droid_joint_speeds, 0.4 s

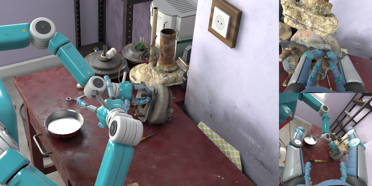R joints 32 54 22 117 -57 85 -102, 372 -269 377, 16 94 -29, 96 -23 -19, 126, tips 0 -73 123, 72 0 123, 0 72 123, -72 0 123. L joints 94 19 -103 75 12 -54 -86, 671 -31 140, 93 -23 -30, 21 -38 90, 15, tips 0 12 123, 14 0 123, 0 -17 123, -16 0 123. Torso joints 369. Camera -99 -1242 1227, 41 68 -60, 87 -49 5

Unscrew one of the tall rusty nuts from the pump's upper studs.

[0.00, 0.00, 0.00, 0.00, 0.00, 0.00, 0.00, 0.00, 0.000, 0.000, 0.000, 0.000, 0.000, 0.000, 0.000, 0.000, 0.000, 0.000, 0.000, 0.000, -0.54, 0.03, 0.82, 0.01, -0.29, -0.08, 1.33, 0.99, 0.000, 0.000, 0.000, 0.000, 0.000, 0.000, 0.000, 0.000, 0.000, 0.000, 0.000, 0.000, 0.000]
